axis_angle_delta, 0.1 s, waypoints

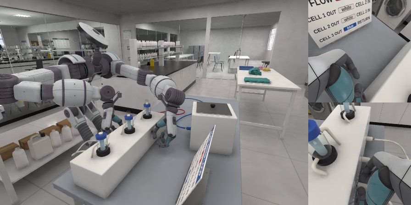R 618 -359 889, 46 32 -83, -6 -92 -39, 2, tips 22 42 133, 28 72 136, 9 56 79. L 823 -344 901, -62 -29 -73, -76 44 48, 5, tips 25 -42 131, 26 -80 135, 9 -54 93. Base. Camera 1146 -971 1360, -43 84 -33, 89 45 -2

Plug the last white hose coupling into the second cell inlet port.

right position: 1.3 -0.1 0.1; rotation: -0.90 0.14 -0.42 6.6; gripper: 0.0; thumb: 0.6 2.6 -1.5; index: 0.4 -2.4 -1.7; middle: 0.0 0.0 -0.1
left position: -0.8 -0.2 -0.2; rotation: -0.12 -0.95 0.28 0.6; gripper: 1.4; thumb: -0.1 0.9 0.3; index: 0.0 0.1 -0.1; middle: 0.0 0.0 0.0
base: 0.1 0.0 0.0
